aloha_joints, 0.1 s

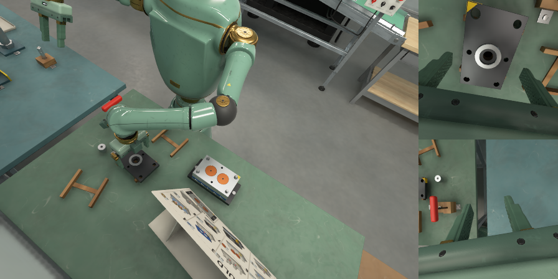R joints 101 64 -65 123 -132 116 9, 465 -273 311, 46 8 -88, 18 -98 0, 51. L joints 92 24 -93 78 -125 101 -72, 552 125 82, -1 0 -100, -100 9 1, 109. Torso joints 323. Base. Camera 772 482 798, -52 -20 -83, -54 83 14
[1.612, 0.416, -1.627, 1.358, -2.173, 1.767, -1.265, 0.99, 1.771, 1.121, -1.130, 2.153, -2.312, 2.026, 0.153, 0.46, 0.323, 0.000, 0.000, 0.000]

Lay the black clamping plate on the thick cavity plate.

[1.589, 0.422, -1.625, 1.365, -2.188, 1.739, -1.239, 0.99, 1.771, 1.121, -1.131, 2.152, -2.312, 2.026, 0.153, 0.46, 0.323, 0.000, 0.000, -0.001]
